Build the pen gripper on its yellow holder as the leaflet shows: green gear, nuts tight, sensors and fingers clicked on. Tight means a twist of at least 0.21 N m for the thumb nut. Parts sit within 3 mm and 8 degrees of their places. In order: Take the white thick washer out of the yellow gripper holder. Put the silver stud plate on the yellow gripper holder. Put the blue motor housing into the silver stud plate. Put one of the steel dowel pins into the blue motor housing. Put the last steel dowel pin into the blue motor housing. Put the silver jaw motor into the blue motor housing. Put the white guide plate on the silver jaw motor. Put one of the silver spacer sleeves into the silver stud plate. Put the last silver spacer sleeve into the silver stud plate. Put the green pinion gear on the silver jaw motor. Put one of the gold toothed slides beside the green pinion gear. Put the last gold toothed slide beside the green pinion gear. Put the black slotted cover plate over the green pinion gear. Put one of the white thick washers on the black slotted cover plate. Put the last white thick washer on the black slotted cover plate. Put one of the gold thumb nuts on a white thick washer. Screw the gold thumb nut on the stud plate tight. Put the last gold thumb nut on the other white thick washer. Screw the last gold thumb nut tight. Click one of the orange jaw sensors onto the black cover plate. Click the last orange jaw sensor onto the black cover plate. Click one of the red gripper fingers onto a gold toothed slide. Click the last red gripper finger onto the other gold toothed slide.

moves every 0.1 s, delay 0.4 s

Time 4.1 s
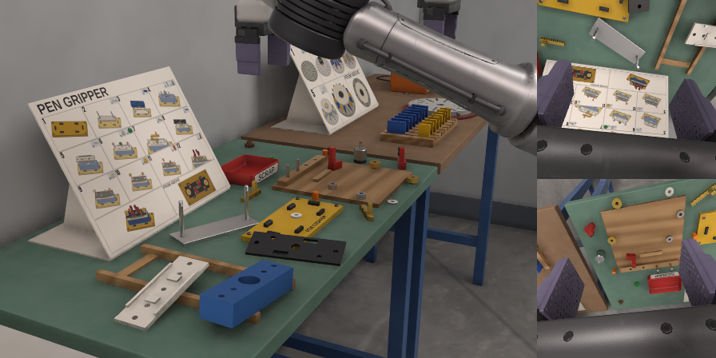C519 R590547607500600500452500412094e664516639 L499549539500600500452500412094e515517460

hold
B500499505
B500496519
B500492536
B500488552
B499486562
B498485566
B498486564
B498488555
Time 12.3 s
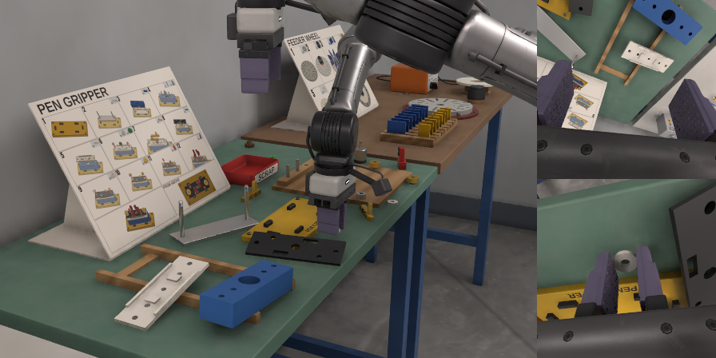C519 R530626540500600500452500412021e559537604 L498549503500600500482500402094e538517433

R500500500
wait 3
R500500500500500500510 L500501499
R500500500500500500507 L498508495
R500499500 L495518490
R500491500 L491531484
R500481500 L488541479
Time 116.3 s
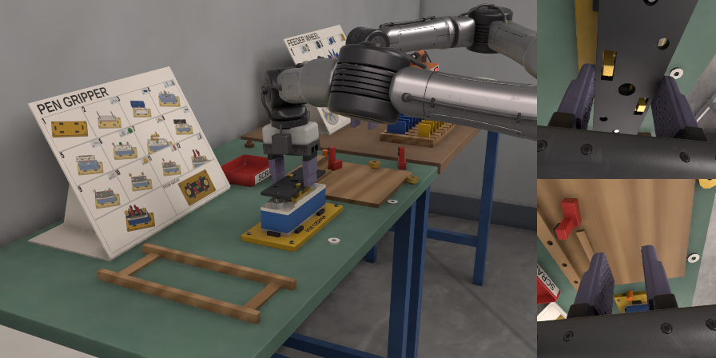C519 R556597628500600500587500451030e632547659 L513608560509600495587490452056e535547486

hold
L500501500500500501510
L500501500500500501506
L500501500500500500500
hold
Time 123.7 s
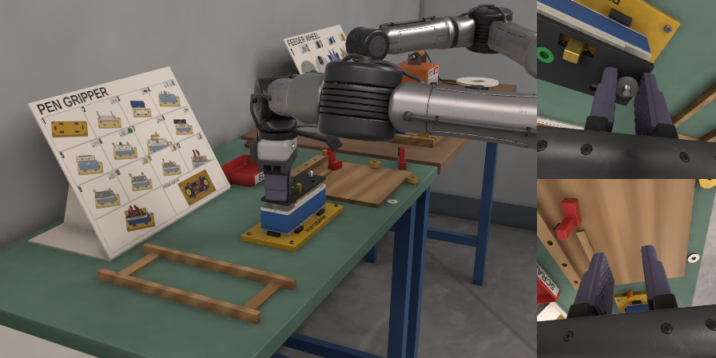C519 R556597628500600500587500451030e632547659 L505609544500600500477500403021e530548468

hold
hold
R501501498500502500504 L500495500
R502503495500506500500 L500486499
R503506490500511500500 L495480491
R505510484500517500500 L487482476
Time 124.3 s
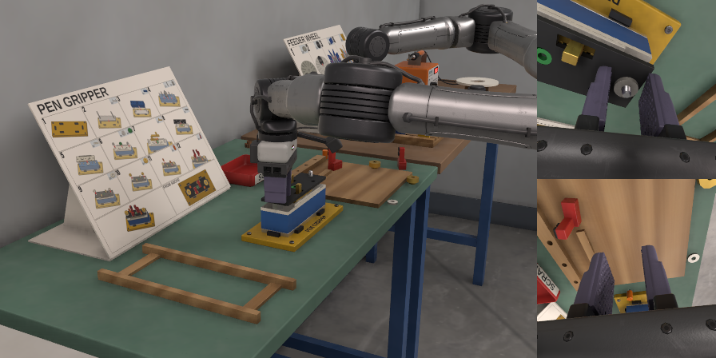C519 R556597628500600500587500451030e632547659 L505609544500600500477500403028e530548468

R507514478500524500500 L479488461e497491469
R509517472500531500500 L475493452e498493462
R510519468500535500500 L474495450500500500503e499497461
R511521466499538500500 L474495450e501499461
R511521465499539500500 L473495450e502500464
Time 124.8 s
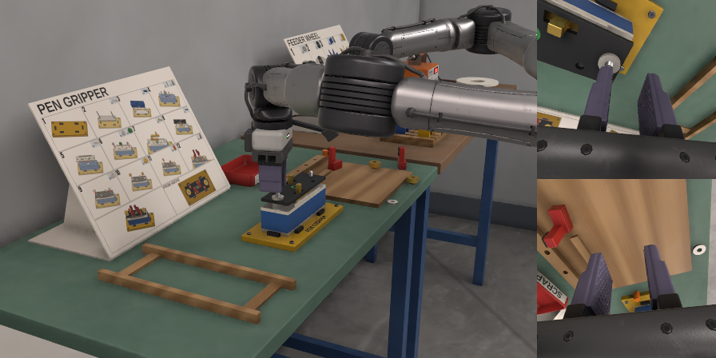C519 R558601623500600500576500435034e631547659 L501602538500600500477500403028e529545464

R512522464500540500500 L473496449e503499467
R512521465500539499500 L473496450e504499470
R511520467499538500500 L474496451e504500473
R509518471499534500500 L478496458e504501478
R508515476500528500500 L484498469e503501485
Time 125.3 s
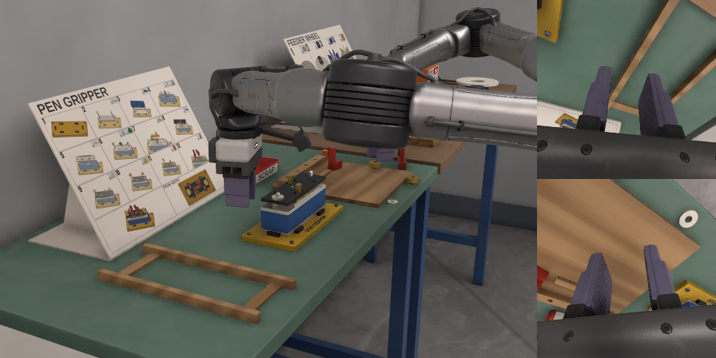C519 R564612604500600500514500401034e623549657 L486599510500600500477500403031e529543441

R507511482500521500500 L490499481
R505507488500515500500 L495499492
R502505493499509500500
R501502497
R500500499500501500500
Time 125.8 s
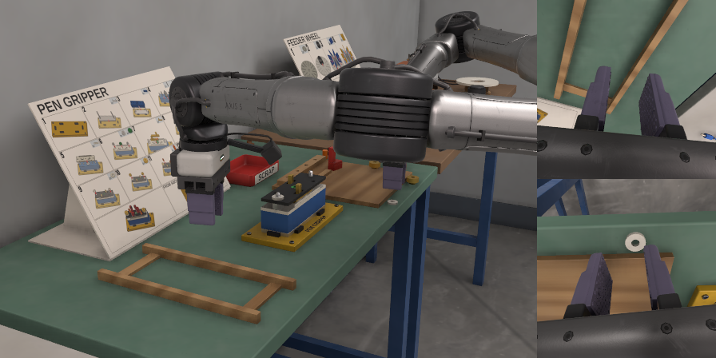C519 R568621590500600500459500409034e612551655 L476597490500600500477500403031e531543431

hold
hold
R499509501
R500517502
R500517501
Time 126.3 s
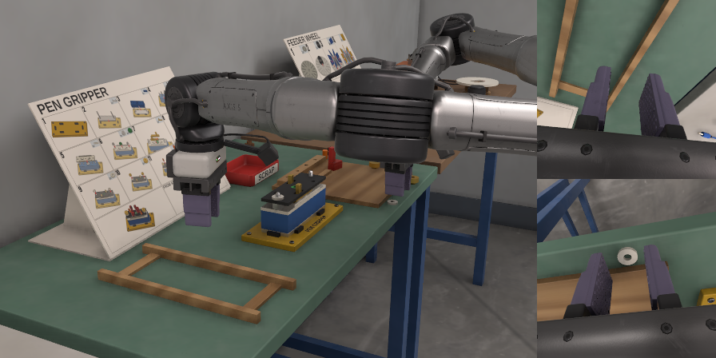C519 R569622588500600500452500412034e611552654 L475597490500600500477500403031e531543431

R500512500
R500506500
R500502500
R500500500
R500500500500500500483
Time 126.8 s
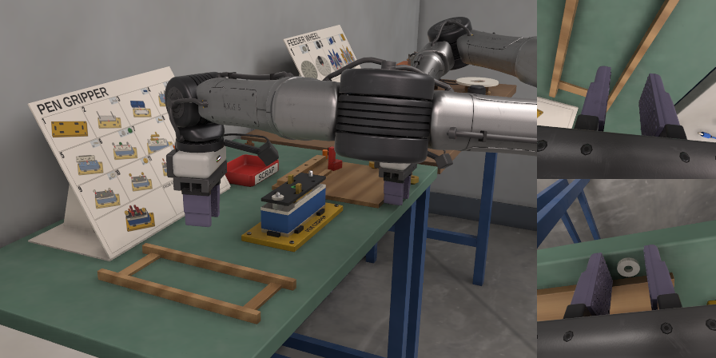C519 R569628588500600500452500412034e610554654 L475597490500600500477500403031e531543431

hold
hold
hold
hold
hold
R500499500
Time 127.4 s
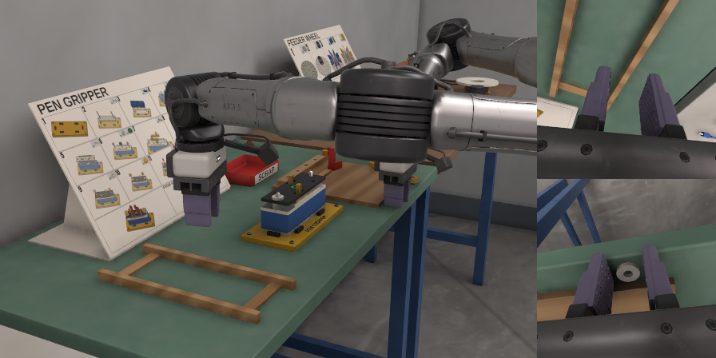C519 R569629588500600500452500412022e609555654 L475597490500600500477500403031e531543431

R500491500500500500495
R499483500
R496478499e500488499
R490476497e495485498
R476476492
R463478488
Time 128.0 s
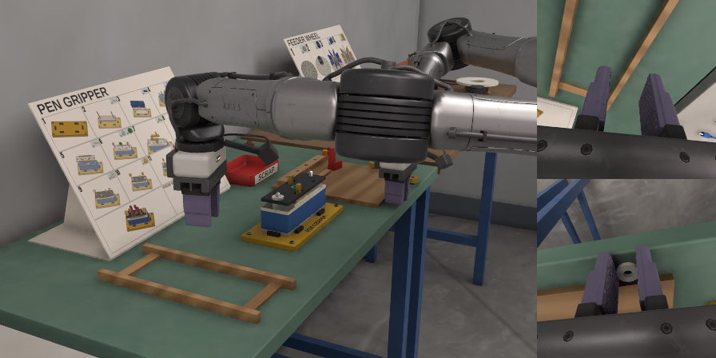C519 R568625588500600500452500412021e610554654 L475597490500600500477500403031e531543431

R454479486
R452477485
R451477484e466485478
R451478485e467484475
R452478485
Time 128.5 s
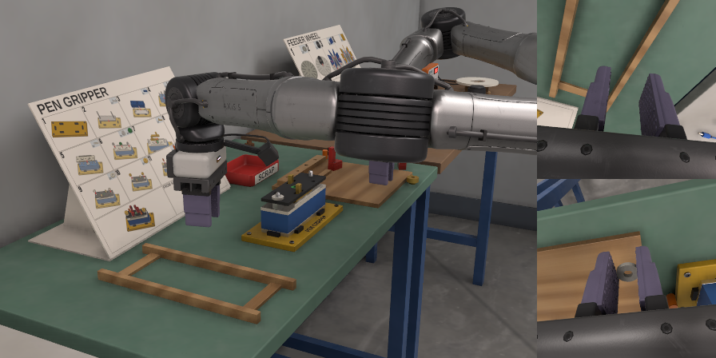C519 R557614585500600500452500412021e604548651 L475597490500600500477500403031e531543431

R456481486
R468490489
R480502494
R491505498
hold
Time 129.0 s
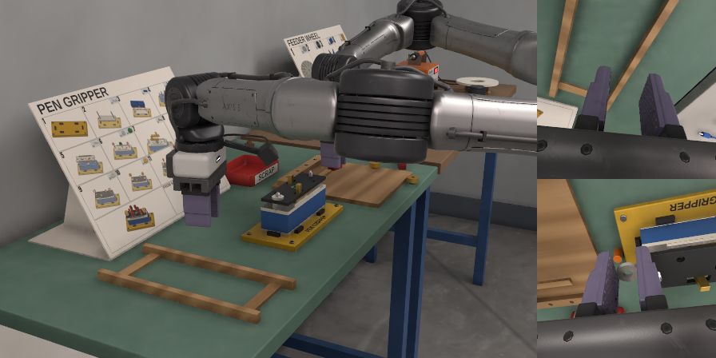C519 R532603577501600500452500412021e586541639 L475597490500600500477500403031e531543431

hold
hold
R501505500
R501510500
R501510500
R500507500
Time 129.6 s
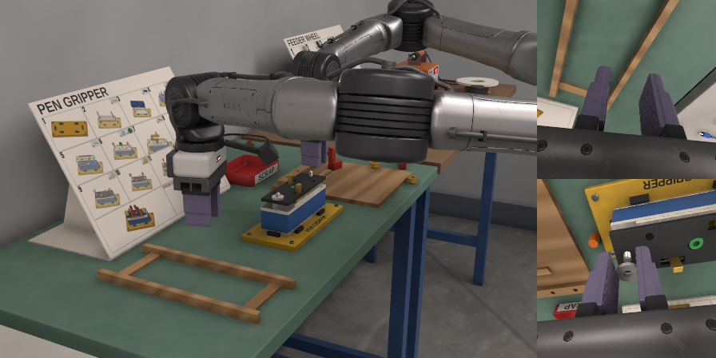C519 R524602575500600500452500412021e579541633 L475597490500600500477500403031e531543431

R500506500
R500507500
R500507500
R500507500
R500505500
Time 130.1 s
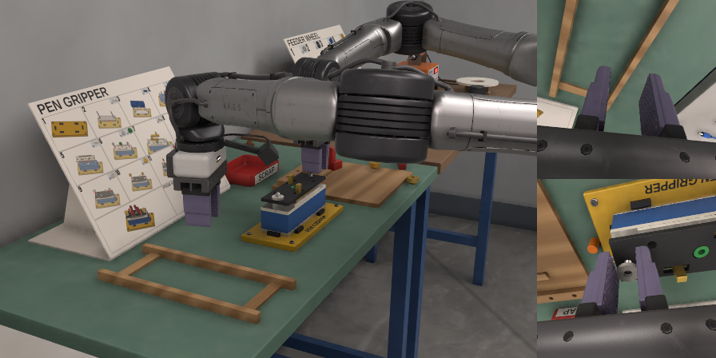C519 R524606575500600500452500412021e579543633 L475597490500600500477500403031e531543431

hold
hold
hold
R500501500500500500510
R500501500500500500508
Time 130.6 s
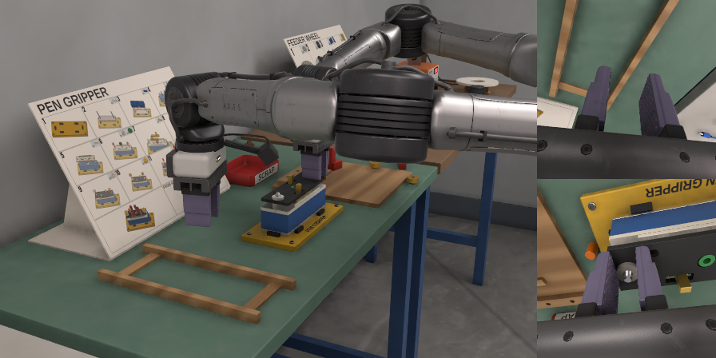C519 R524609575500600500452500412020e579544633 L475597490500600500477500403031e531543431

hold
hold
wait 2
R500498500
R500491500
R501483502500499500500
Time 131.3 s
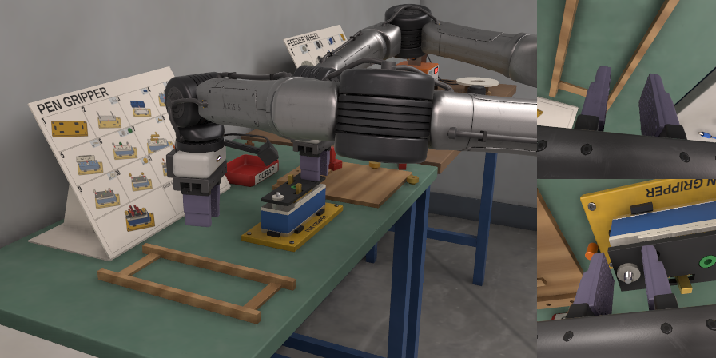C519 R524609575500600500452500412030e579545633 L475597490500600500477500403031e531543431

R505481508500494500500e509487506
R510484517500488500500e516491513
R516494528500481500500e524500521
R522504536500475500511e531507526
R525510542500471500500e537508528
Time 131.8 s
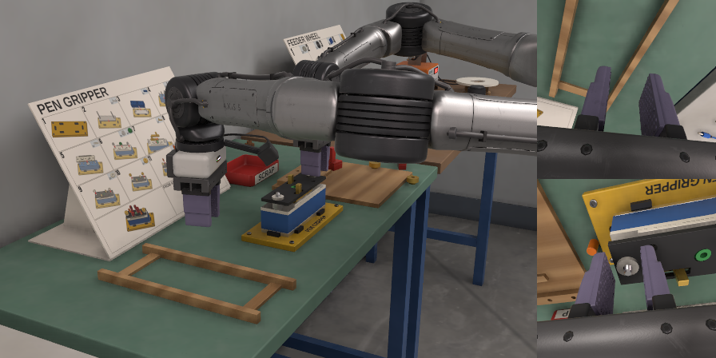C519 R524606575500600500453500412028e579543634 L475597490500600500477500403031e531543431

R527511545500469500500
R527511546500468499500
R527512545500468499500
R527512545500468500500
R527511545501468500500
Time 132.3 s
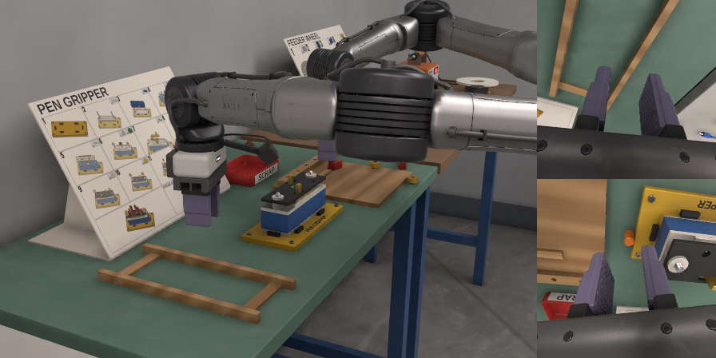C519 R535604592500600500493500400039e598544647 L475597490500600500477500403031e531543431

R527511545501469500500
R527511545500469500500
R527511544500469500500
R525510543501470500500
R522509537501473500500
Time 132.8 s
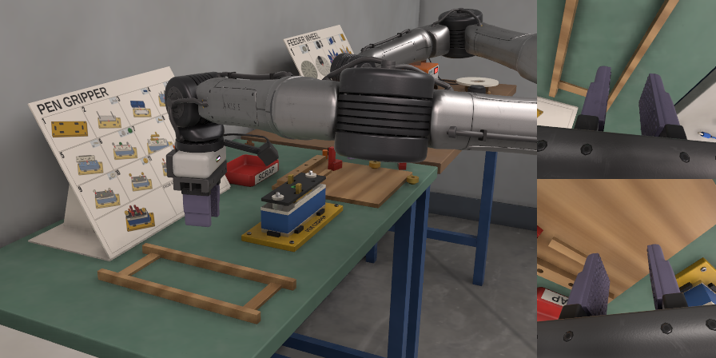C519 R548610614500600500544500410039e617549656 L475597490500600500477500403031e531543431

R518507531500478500500
R513505522500484500500
R508504514500490500500
R504502507500495500500
hold
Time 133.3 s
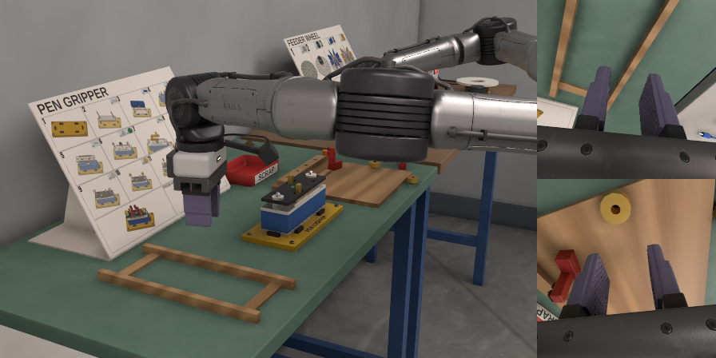C519 R561615636500600500583500445039e638554660 L475597490500600500477500403031e531543431

hold
hold
R499506499
R499513499
R500518500
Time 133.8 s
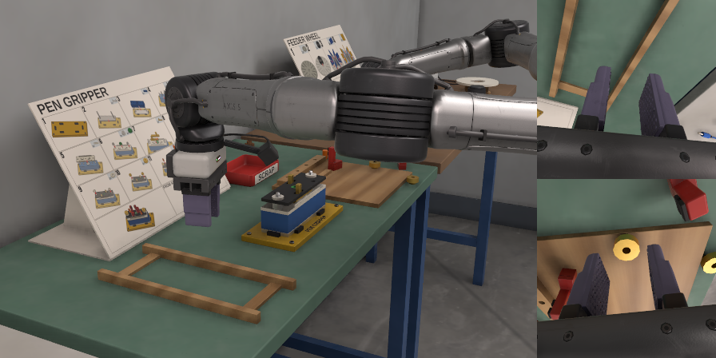C519 R566617643500600500592500460039e644555660 L475597490500600500477500403031e531543431

R500518500
R500514500
R500509500
hold
R500501500
R500500500501500500479
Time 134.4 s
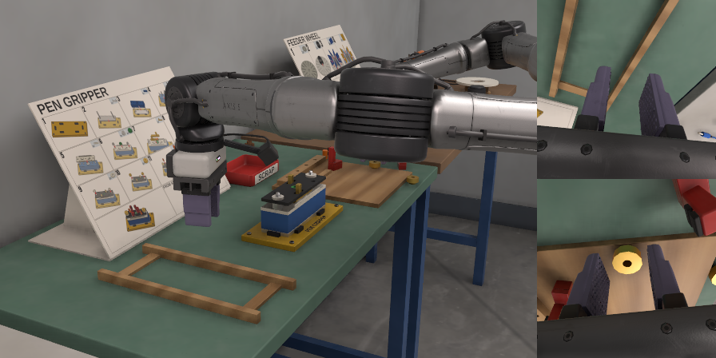C519 R565623643500600500592500460039e643556660 L475597490500600500477500403031e531543431

hold
hold
hold
hold
hold
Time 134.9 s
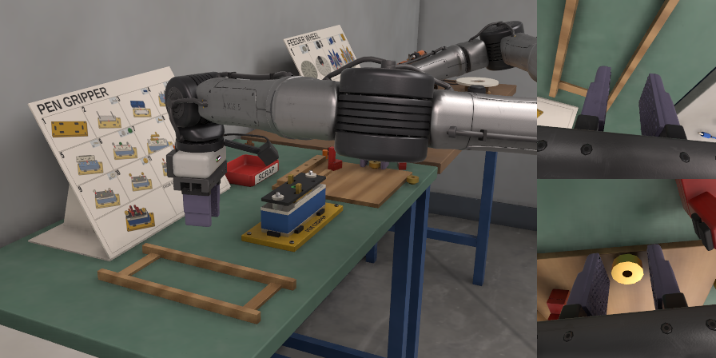C519 R565626643500600500592500460039e642557660 L475597490500600500477500403031e531543431

R500498500
R500492499500499500500
R498485497500498500500
R493483489500494500490e492493500 Le500501500
R486485479500489500500
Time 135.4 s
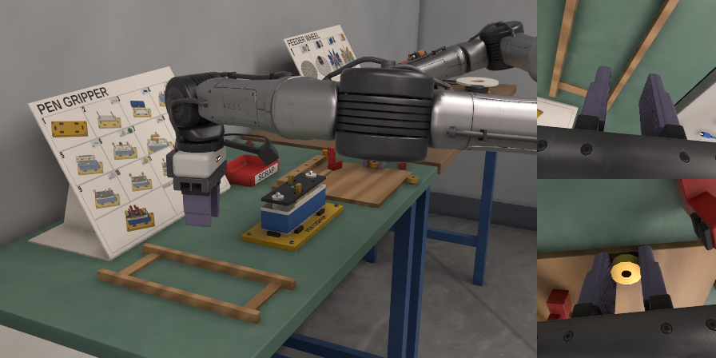C519 R566626643500600501592500460025e642557660 L475597490500600500477500403031e531543431

R480487470500485500500
R478489466499483499500
R478489464499481500500
R477488464500481500500
R477488464500481500500e464490492
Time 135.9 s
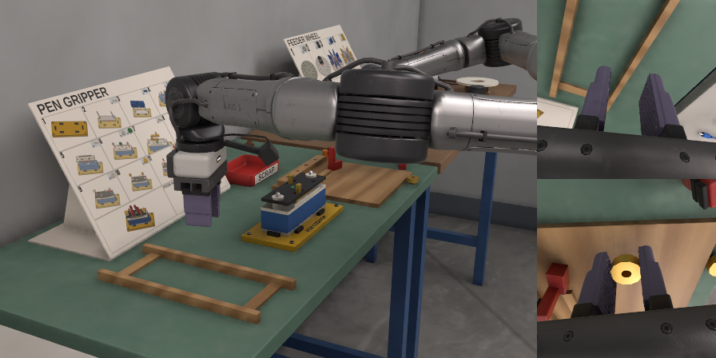C519 R562618637500600501596500470025e636554660 L475597490500600500477500403031e531543431

R477488464500481500500e462488489
R477488464500481500500e465489489
R478489464500482500500e465491487
R477488464499482500500e465490485
R477488464500481500500
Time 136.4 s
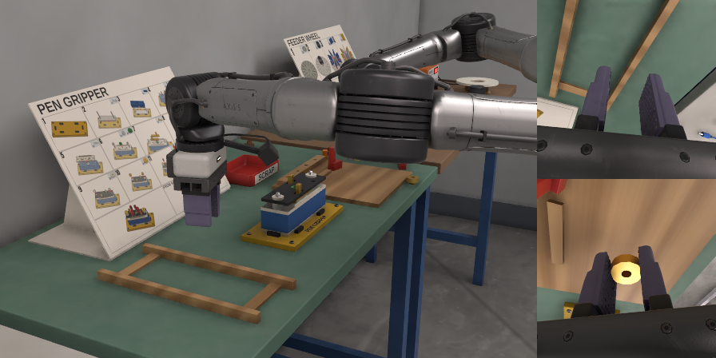C519 R551613620500600500600500501025e621550657 L475597490500600500477500403031e531543431

R477488464500481500500
R477489464500481500500
R477489464499481500500
R477488465500482500500e468491476
R478489466500483500500e471490476
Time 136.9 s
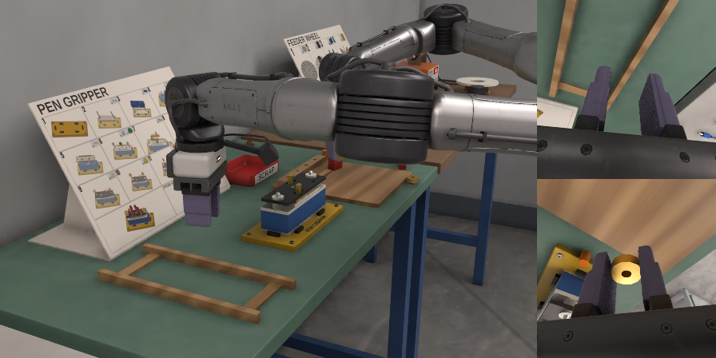C519 R539607601500600500594500534025e602545650 L475597490500600500477500403031e531543431

R480490469500484501500
R486498477500488501500
R492506487500493500500
R497507495
R500503499499499500500
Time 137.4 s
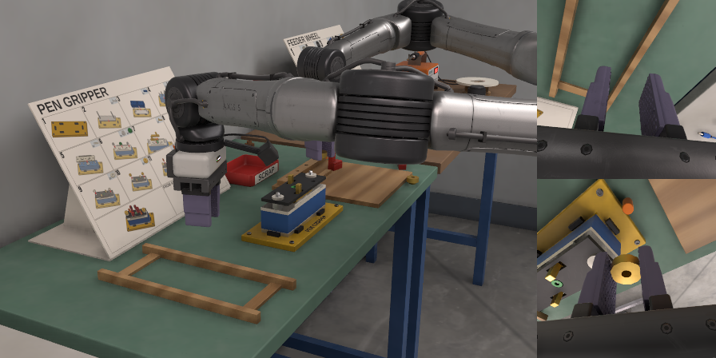C519 R525601581501600500575499566025e582541636 L475597490500600500477500403031e531544431

R500500500
hold
hold
R500504500
R501508500
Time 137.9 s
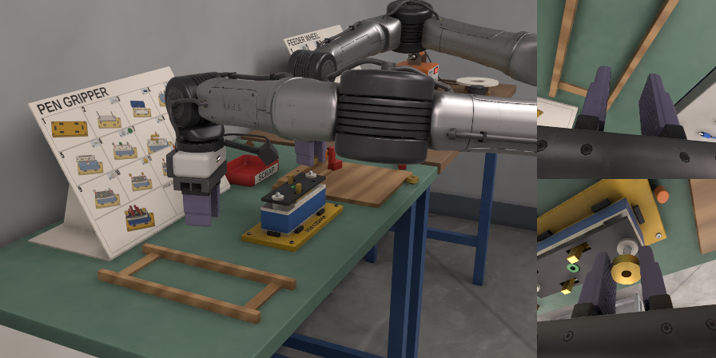C519 R522602576500600500569500572025e579542633 L475597490500600500477500403031e531543431

R501509500
R500507500
R499505501
R500504501
R500503500
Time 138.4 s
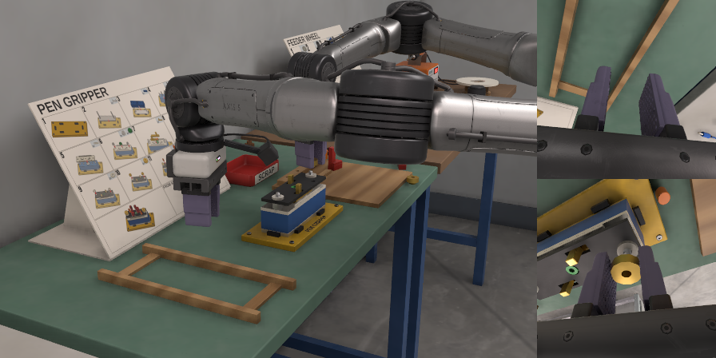C519 R522604576500600500569500573025e579543633 L475597490500600500477500403031e531544431

hold
hold
R500502500501508500500
R500502500501519500500
R500502500500535500500e499498499
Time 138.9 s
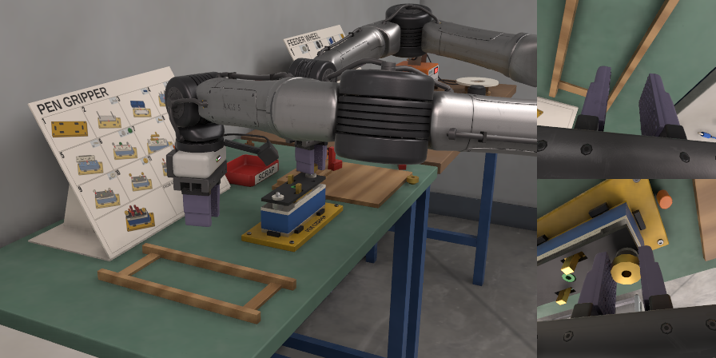C519 R522606576500600500569500572025e579544633 L475597490500600500477500403031e531543431

R500502500500548500500
R500502500500555500500e499496498
R500502500500556500500
R500502500500557500500
R500502500500557500500e499495498
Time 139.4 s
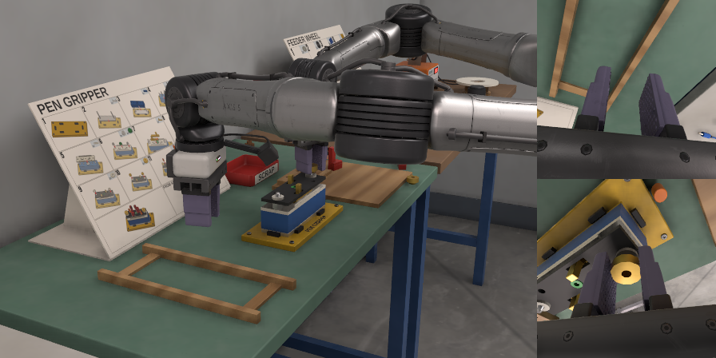C519 R522606576500600500585500552025e579544633 L475597490500600500477500403031e531543431

R500502500500557500500
R500502500500557500500
R500502500500557500500
R500502500500556500500e499495498
R500502500500556500500
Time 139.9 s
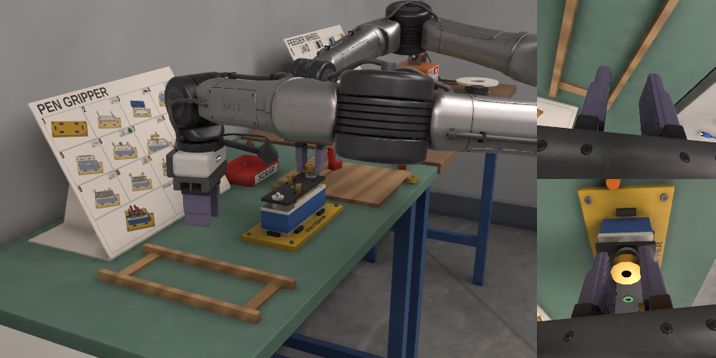C519 R522606576500600500590500456025e578542633 L475597490500600500477500403031e531544431

R500502500500557500500
R500502500500557500500e500496499
R500502500500557500500
R500502500500557500500
R500502500500557500500e500496499
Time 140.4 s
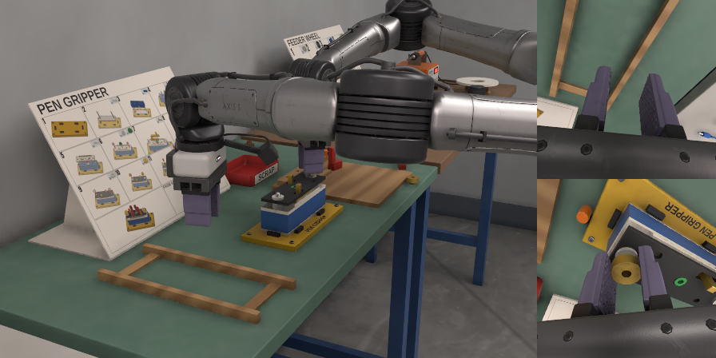C519 R522606576500600500501500400025e578540632 L475597490500600500477500403031e531543431

R500502500500556500500
R500502500500556500500
R500501499500557500500e499496498
R500501499500555500500
R500501500500546500500e499494497
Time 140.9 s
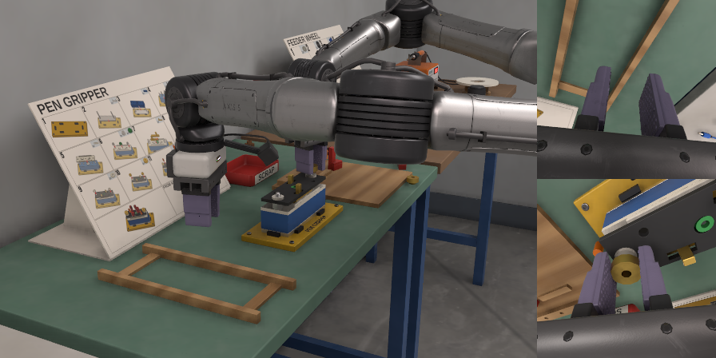C519 R522606576500600500421500439025e578538631 L475597490500600500477500403031e531543431

R500502500500533500510
R500502500501518500508
R500501500501507500500
hold
hold
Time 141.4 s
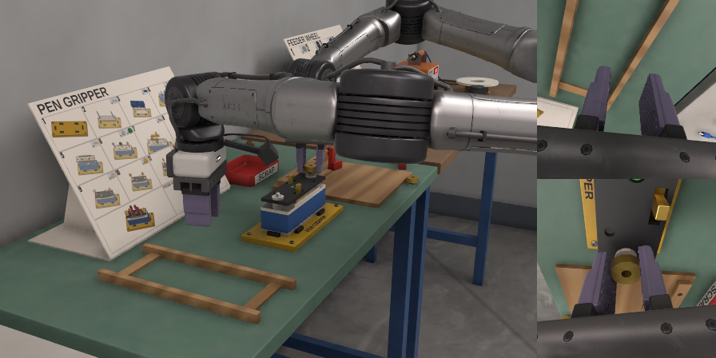C519 R522606576500600500404500529025e578536631 L475597490500600500477500403031e531543431

hold
R500500500500498500500
R500499500500492500500
R500499500500482500500
R500499500500467500500
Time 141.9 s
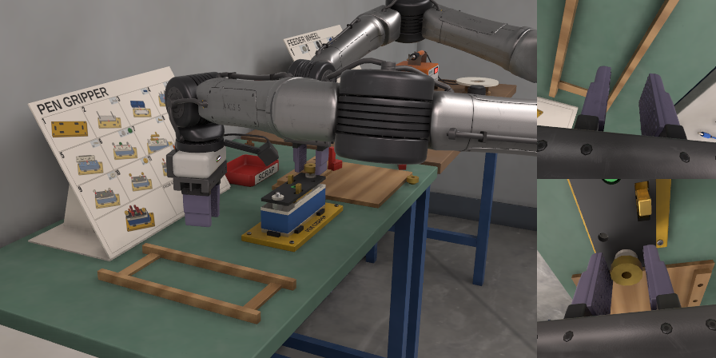C519 R522607576500600500410500544033e578535630 L475597490500600500477500403031e531543431

R500500500500453500500e501503502
R500500500500447500500
R500500500500446500500
R500500500500446499500e500504501
R500500500500446499500
